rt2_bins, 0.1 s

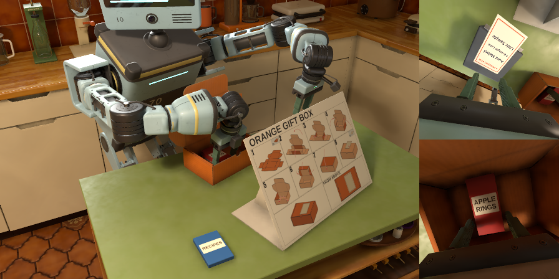R 478 -16 41, -22 1 -98, 0 100 1, 68. L 542 290 135, -21 -1 -98, 3 -100 0, 45. Base. Camera 1282 -754 762, -66 55 -51, 65 76 -2

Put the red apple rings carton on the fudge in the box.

0 129 127 145 128 128 128 96 128 128 128 128 128 128 151 128 128 128
